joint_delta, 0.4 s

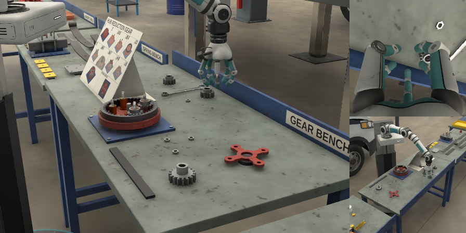R joints -29 76 50 0 54 -64, 675 344 81, 0 0 -100, -5 100 0, 59, tips 0 -37 146, 36 -12 146, 22 30 146, -22 31 147, -36 -12 147. Torso joints 864. Base. Camera 806 -1277 584, -17 92 -37, 98 17 -2

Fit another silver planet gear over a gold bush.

R500500501500500499501t500499500i500500500m500500500r500500500l500500500 B472543500
